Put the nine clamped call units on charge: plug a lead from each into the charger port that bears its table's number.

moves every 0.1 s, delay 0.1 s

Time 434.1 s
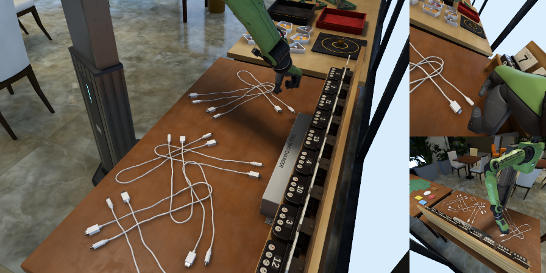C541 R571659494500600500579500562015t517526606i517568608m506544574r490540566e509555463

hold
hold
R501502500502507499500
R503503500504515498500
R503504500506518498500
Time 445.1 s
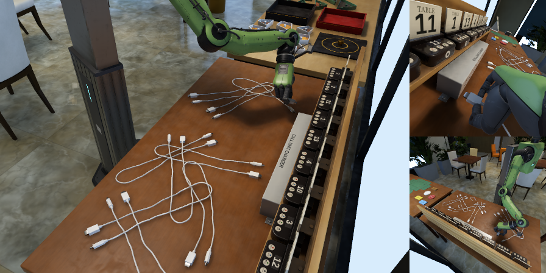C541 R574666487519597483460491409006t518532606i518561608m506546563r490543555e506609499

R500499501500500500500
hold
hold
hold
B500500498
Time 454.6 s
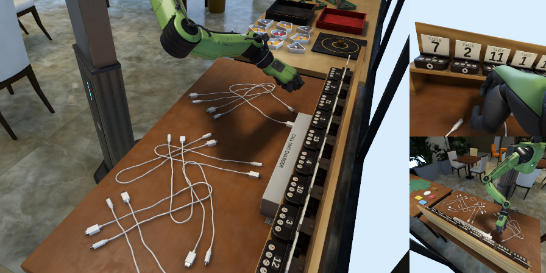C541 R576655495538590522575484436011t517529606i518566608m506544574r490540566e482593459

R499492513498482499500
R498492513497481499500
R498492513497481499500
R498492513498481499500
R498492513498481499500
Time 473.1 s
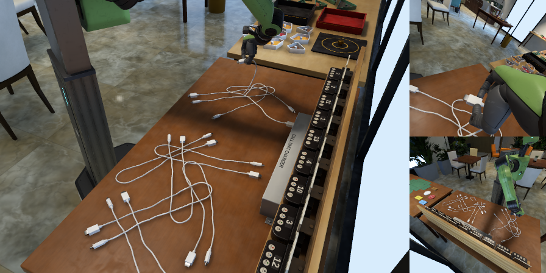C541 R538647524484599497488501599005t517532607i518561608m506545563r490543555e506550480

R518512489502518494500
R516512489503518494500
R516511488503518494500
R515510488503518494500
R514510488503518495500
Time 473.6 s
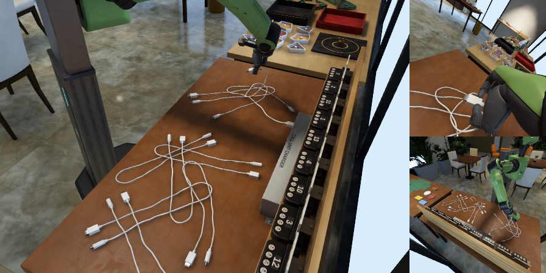C541 R548653518494600506521496598005t517532607i518561608m506545563r490543555e501556469

R513510487503518495500
R513510487504518495500
R512509487504518495500
R511509487504518496500
R511508487504518496500
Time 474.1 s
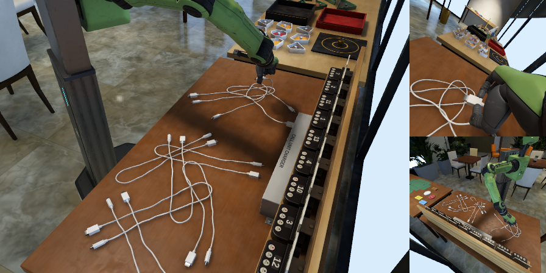C541 R555658511505599512551487585005t517532607i518561608m506545563r490543555e495565458

R510509487504518496500
R509509487504518496500
R508509487504518497500
R508508487504518497500
R507507488504519497500
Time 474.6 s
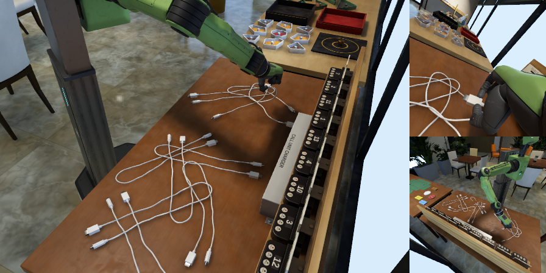C541 R560663504516597516574477563005t517532607i518561608m506545563r490543555e488575450

R506507487504519497500
R505507487504518498500
R504507487505518498500
R504507487504519498500
R503507487504519498500
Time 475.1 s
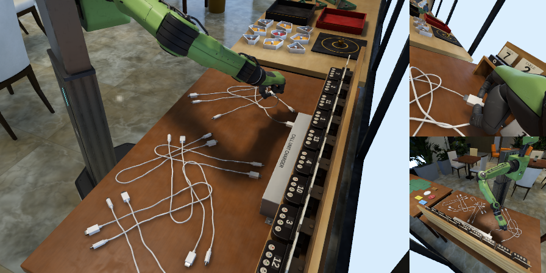C541 R563666498526595517590470533005t517532607i518561608m506545563r490543555e481586445

R503506488504518498500
R502505488505518499500
R502505487505518499500
R501505488504519499500
R501505488504519499500
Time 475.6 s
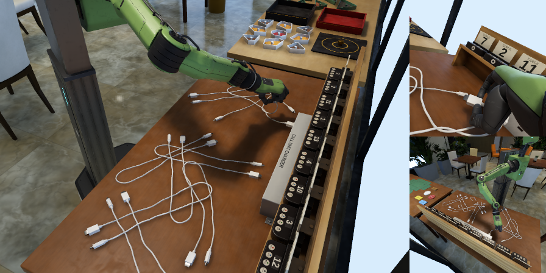C541 R565670491533593515594467499005t517532607i518561608m506545563r490543555e475596443

R501504488504518499500
R501504489504518499500
R500504489504519499500
R500504490504519499500
R500503490504519500500
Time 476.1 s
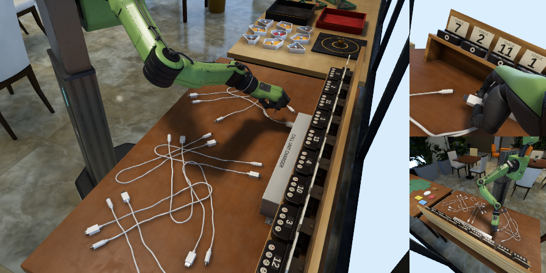C541 R565672484539592509588467465005t517532607i518561608m506545563r490543555e470608445

R499503490504518500500
R499502490504518500500
R499501490504519500500
R499502491504519500500
R499502491504519500500
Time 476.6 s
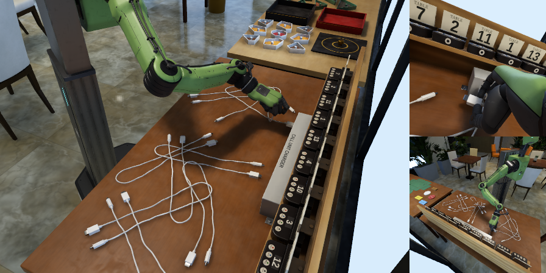C541 R565673479541591503570471435005t517532607i518561608m506545563r490543555e469619450

R499501491504519500500
R498500491504518501500
R498501491504518501500
R498501492504519501500
R498500492504519501500
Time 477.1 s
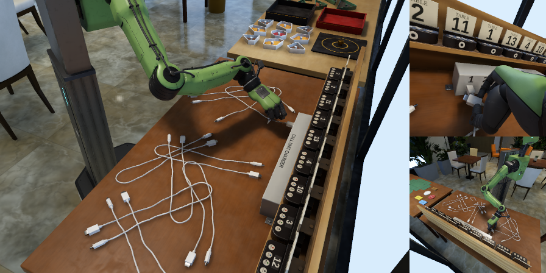C541 R564675474540592497545478413005t517532607i518561608m506545563r490543555e470627457

R497500492503519502500
R497500492503518502500
R497500493503518502500
R497501493504519502500
R497500493503519502500
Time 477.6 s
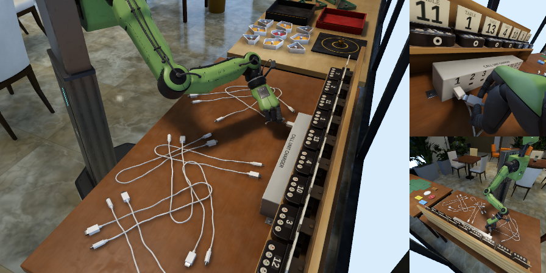C541 R562675470535593491514485402005t517532607i518561608m506545563r490543555e475632465

R497500494503519502500
R496500494503519503500
R496500494503519503500
R496499494502518503500
R496499494502518503500
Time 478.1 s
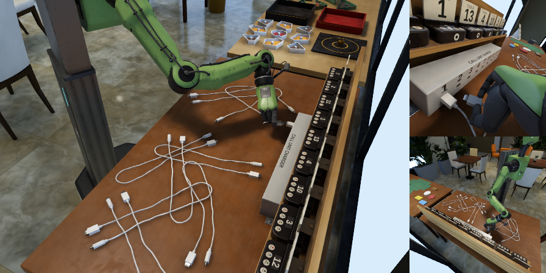C541 R561676467526595486480491402005t517532607i518561608m506545563r490543555e482633474

R496500494502518504500
R499501494503518504500
R502502494504517503500
R507504493504511501500
R512507492503505499500
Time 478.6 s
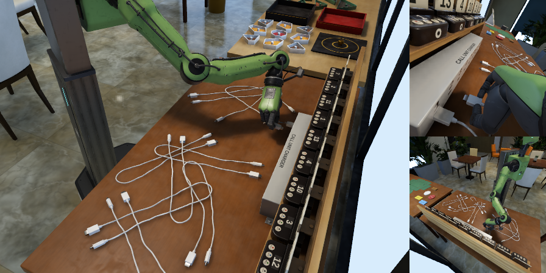C541 R560676464516598485451494413005t517532607i518561608m506545563r490543555e491630482

R510505494502501498500
hold
R501500500
hold
hold
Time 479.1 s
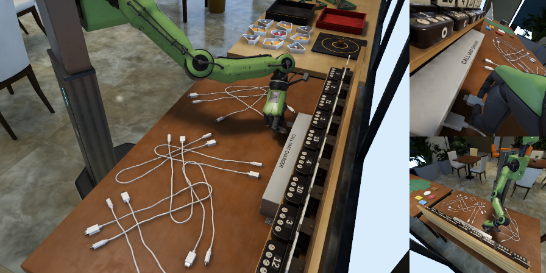C541 R563678462517598487450498414005t517532607i518561608m506545563r490543555e494628485

R502500498500500499500
R505499496
R507499496501499499500
R506500497501499499500
R505500498501499499500
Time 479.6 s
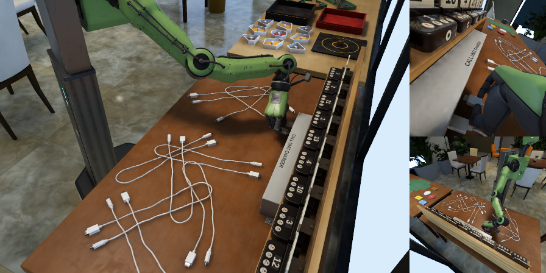C541 R565678461518598488450499413005t517532607i518561608m506545563r490543555e495627485

R505500497
R504499497501499499500
R505499498t502515493i504482488
R504500498500499499500
hold
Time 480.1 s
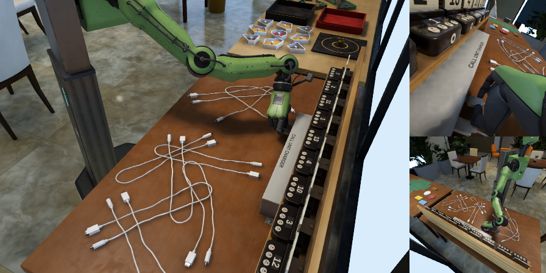C541 R567678460520597490451501413005t515532607i518561608m506545563r490543555e496626485

hold
R502501499
hold
hold
R500501500
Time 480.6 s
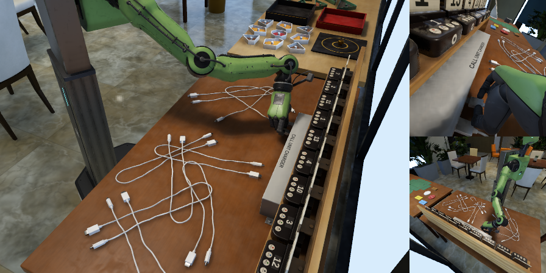C541 R567678459520597490452501412005t515532607i518560608m506545563r490543555e496626485

R497501502
R494501503498500501500
R491500504498500501500
R492500504t503516492i503484489
R496500502
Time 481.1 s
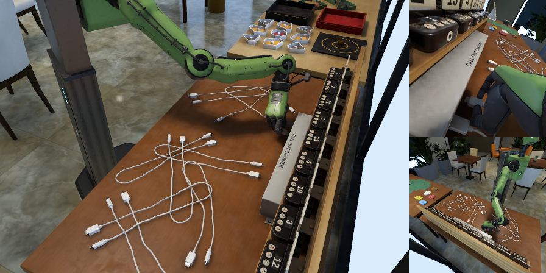C541 R565678460520597488452499412006t516532607i518560608m506545563r490543555e494628484

R499500500500500501500
hold
hold
hold
hold
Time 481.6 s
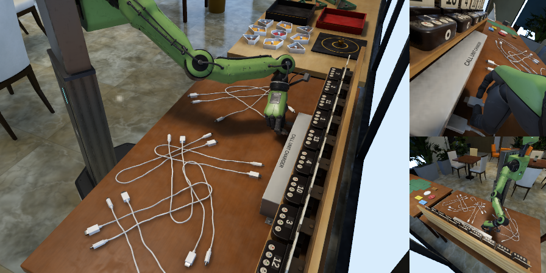C541 R564678461519597487452498412005t517532607i520560608m506545563r490543555e494628484

R501498500500503498500
R503496500500504497500
R505497499501503497500
R505498497
R505499497501499499500t504515492
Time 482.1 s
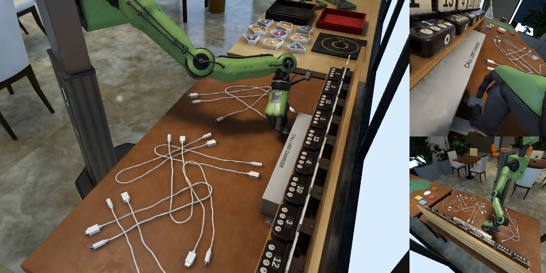C541 R566677460521597487448500415005t517532607i520560608m506545563r490543555e495627484

R505500497
R504500498500498499500
R505500498
hold
hold
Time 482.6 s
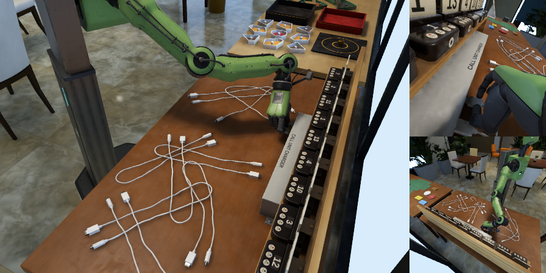C541 R567677460523597488450501413005t517532607i520560608m506545563r490543555e496626484

Rt504516491
hold
hold
hold
hold
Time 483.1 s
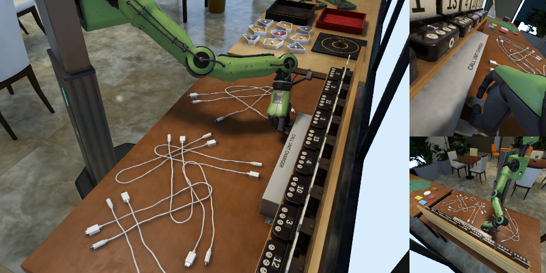C541 R568677459523597488450501414005t518532607i520560608m506545563r490543555e496626484

R503502498
R505503498501499500500
R506503498
R506504498501499499500
R506504498501500499500
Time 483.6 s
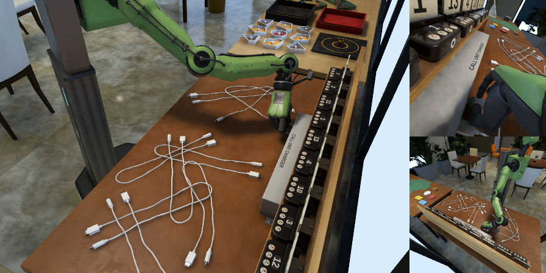C541 R568677459523597489450502413005t518532606i520560608m506545563r490543555e496626485

hold
Rt504517491i502483489
hold
hold
hold
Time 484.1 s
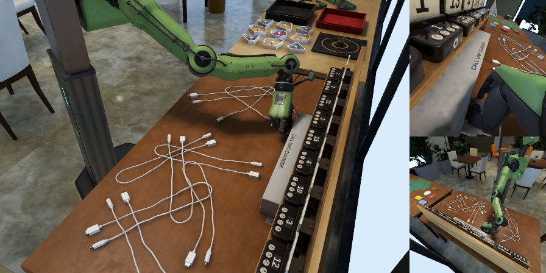C541 R569677459524596490450503413005t520532607i518560607m506545563r490543555e497625485

R499502500t501517491i503484491
R497502501499500501500
R493501503
R491501505498500502500t501518489
R493500504
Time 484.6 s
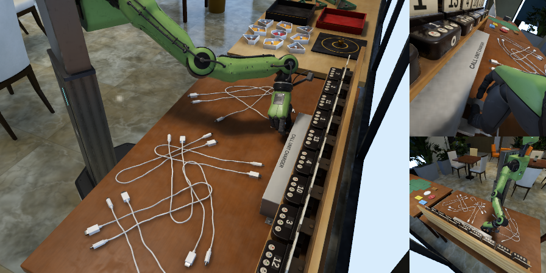C541 R568678460523597488450501413005t520531608i520559607m506545563r490543555e496626485

Rt501517489i501486492
hold
hold
R495498503499501501500t500516490i501487493
R490494505498502502500
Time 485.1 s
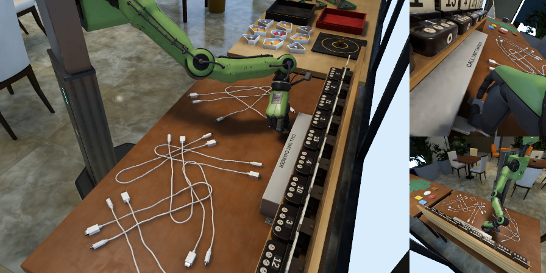C541 R566678460522597487450500413006t520531608i520559607m506545563r490543555e495627484

R491487505499504502500t500517490
R495479503500507501500i498487492
R503475501500508499500t500513492i498489494
R507476499501507496500t500507497i499494498
R506484498t499496503i497505504m500499512r500497511
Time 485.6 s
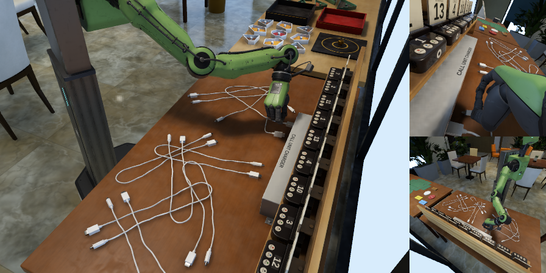C541 R565669462520597484441499419000t519541603i521551604m506545563r490543555e496626484

Rt499497503m500499508r500498507
Rm500500506
Rt499497501i498504501m500500504r500500503
R497501501498497499500t499490502i498510501m500500502
R493503503495492497500t500489500i499510500m500500502
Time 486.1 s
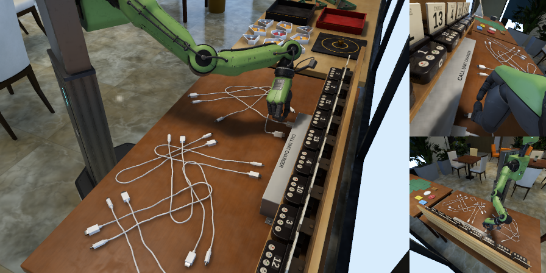C541 R566666462522596484440500420000t518537606i518557608m506543573r490541564e497624484

R489504504493489496500t500492500i499508500m500500501
R487503505493488495500
R485506506494490496500
R483511507495493497500
R487514505498498499500
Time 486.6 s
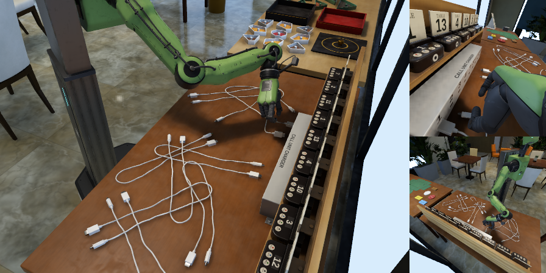C541 R560668464532592477455494411013t517527606i517567608m506543574r490540566e487630476

R493515503501503502500
R498511502502504503500
hold
hold
R500500500
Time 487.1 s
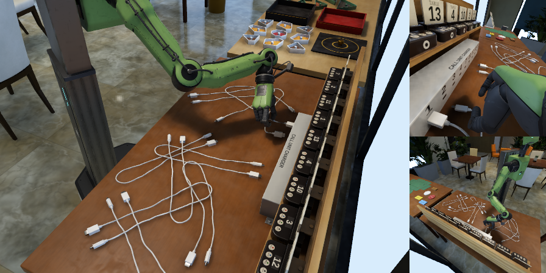C541 R557673465530593477453493412013t517527606i517567608m506543574r490540566e484633476

hold
R506507496501501500500
R512516491503503499500
R513523490504504499500
R509524494504503499500
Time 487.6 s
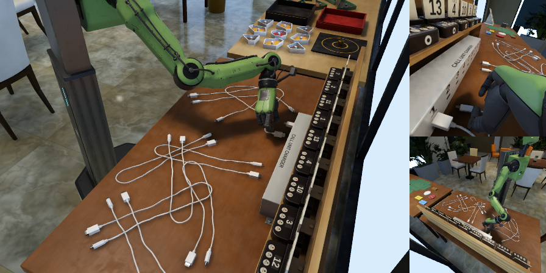C541 R560678462530593479451496413013t517527606i517567608m506543574r490540566e486633478

R504519497503502499500
R501513499
R500508500
hold
hold
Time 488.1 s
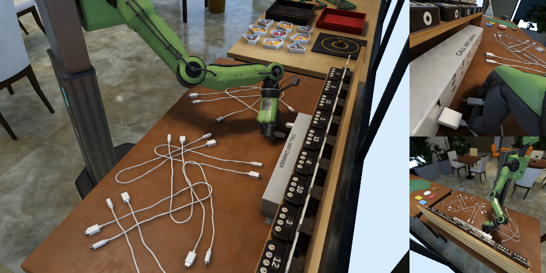C541 R562685462530594482449500414013t518527606i517567608m506543574r490540566e488633482

hold
Rt500505500i501495500
hold
Ri501495500
Rt500502500i500495500
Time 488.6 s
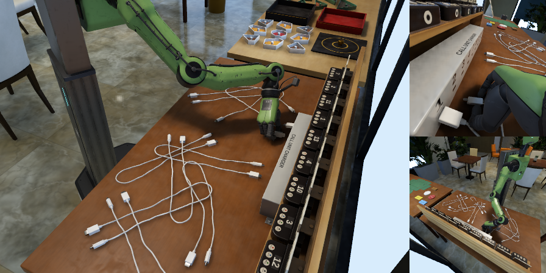C541 R562685462530594482449501414008t518530606i518564608m506543574r490540566e488633482

Rt500501500i500495500
R499499499t500501500i500495500
Rt500503500
Rt500500499i500498499
Rt501507496i502492495m500500498r500500499
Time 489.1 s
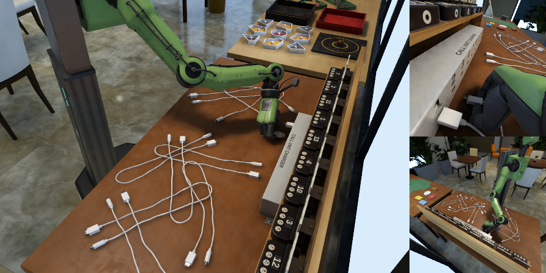C541 R562685461530594482449500414002t517533607i518558609m506543574r490540566e488633482

Rt502513493i503486491m500500497r500500497
Rm500500497
Rm500500497r500500497
Rt501510496i502489494m500500497r500500497
Rt500509497i502490495m500500497
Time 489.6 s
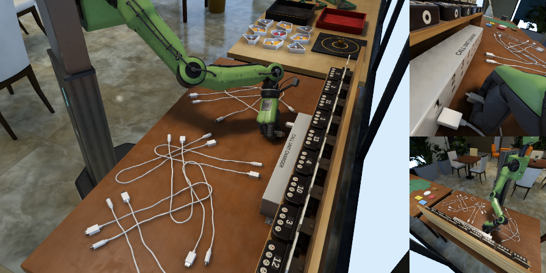C541 R562685461530594482449500414000t518536605i519556607m506543570r490541562e488633482

Rt500507497i502491495m500500497r500500497
Rt500506497m500500497r500501497
Rt500505498i499493496m500500497
Rt500504498m500500497r500501498
Ri499494496r500501498
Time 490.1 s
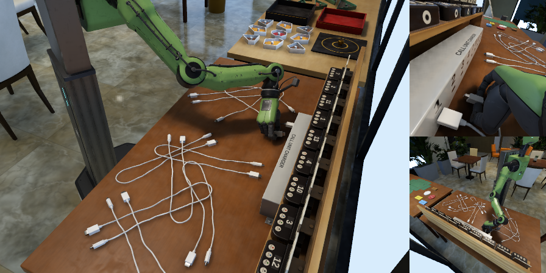C541 R562685461530594482449500414000t518535605i520556608m506543566r490542558e488633482

Ri500494497m500501498
Rt500503499i500495497r500501499
R500495500i501495497m500501499
R500489500499500500500
R501481500498498500500
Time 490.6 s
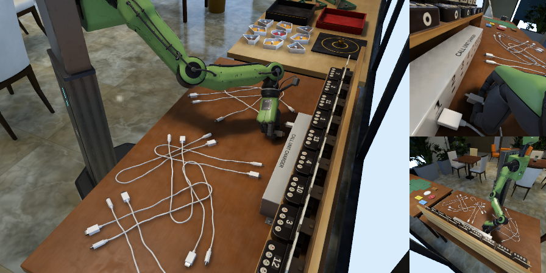C541 R562685461530594482449500414001t518535606i518556608m506544563r490543556e488633481

R501477500497495499500
R502474498495491497500
R502474497494489496500
R503475498494488496500
R503477498494488497500
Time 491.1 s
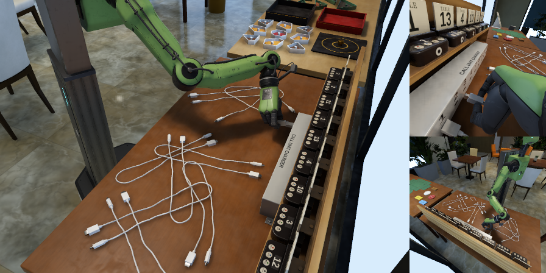C541 R563673460535591479458495409001t518535606i518556608m506545563r490543556e485631475

R503484499496491498500
R501493500498496499500
hold
hold
hold
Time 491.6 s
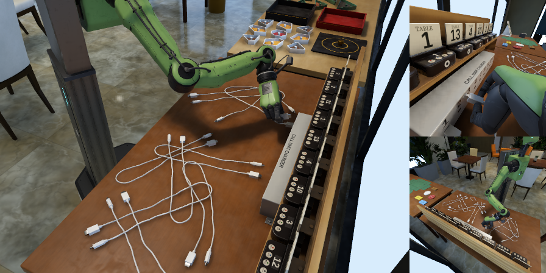C541 R564666460541589478470491405001t518535606i518556608m506545563r490543556e483629469

R500496500e500496500
R500488500e500488500
R500480500e500481500
R499476500e500478500
R499476500e500477500
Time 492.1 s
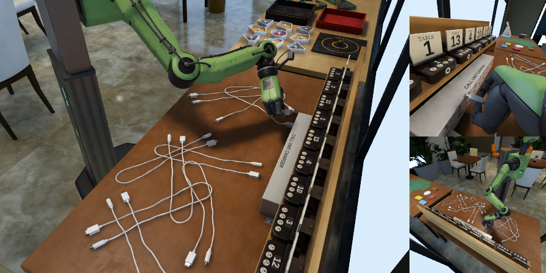C541 R564662460541589478470491405001t518535606i518556608m506545563r490543556e483625469

R500480500e499479500
R500489500e500487501
hold
hold
hold
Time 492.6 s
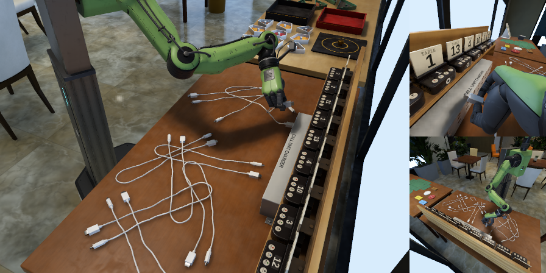C541 R564654460541589478470491405001t518535606i518556608m506545563r490543556e483617469

hold
R499500502500499500500
R495506507499492501500
R490513513498485502500
R487515515497482502500
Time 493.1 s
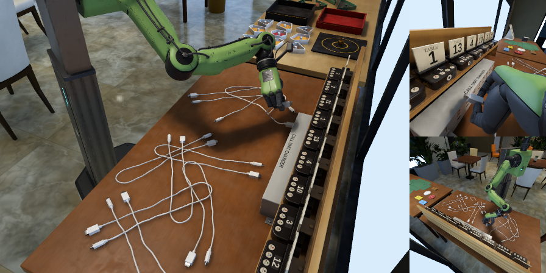C541 R563655461541589479474490404001t518535606i518556608m506545563r490543556e481617468

R486515516498482502500
R487515516498481502500
R489515516499481502500
R489515515499481502500
R489515515500481501500
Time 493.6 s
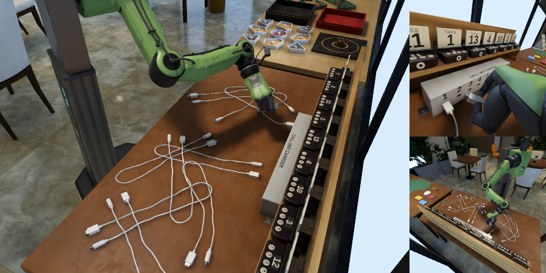C541 R556663470543590491510485402001t518535606i518556608m506545563r490543556e471618461

R488515516501481501500
R488515517501482502500
R487516517501482502500
R487517517502481502500
R487519517504482502500
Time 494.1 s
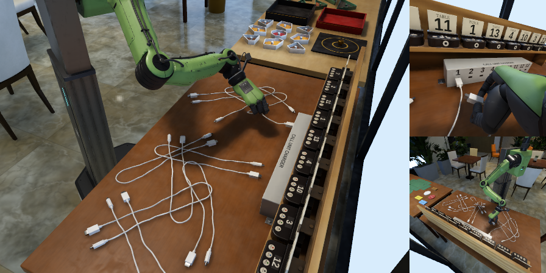C541 R550671479541591507543487411001t518535606i518556608m506545563r490543556e463616453

R487520516505483502500
R490521512504487502500
R494519507503492502500
R497513503
R499505501501499500500
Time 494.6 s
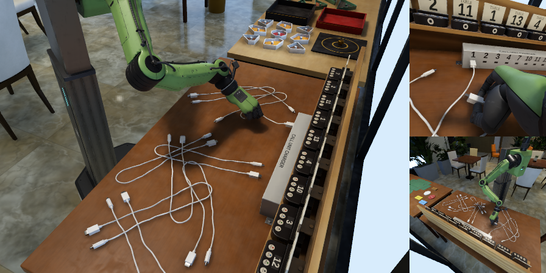C541 R545681485535591521563494422001t518535606i518556608m506545563r490543556e457615450

hold
hold
R499504500500500501500
R499508500
R500509500501500501500
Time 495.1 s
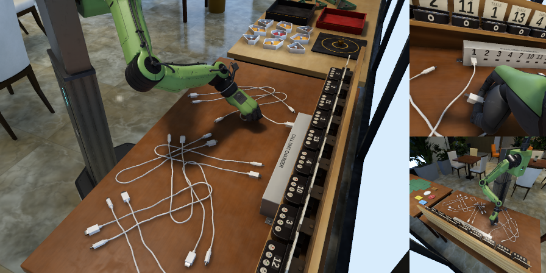C541 R544683485534591522563495423001t518535606i518556608m506545563r490543556e456616451

R501507500
hold
R500501500
hold
hold
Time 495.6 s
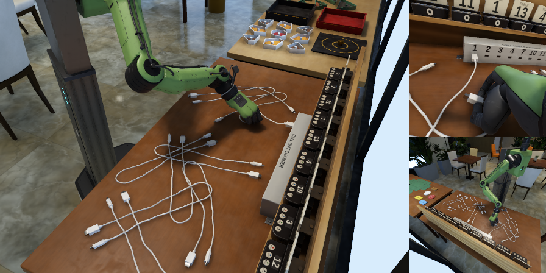C541 R545685485533591523563497423001t518535606i518556608m506545563r490543556e455618452

R499500500t500501500i501497499
Rt499500500i500499500
Rt500498500i500501500
Rt500497501i499503499
Rt500496501i499504499
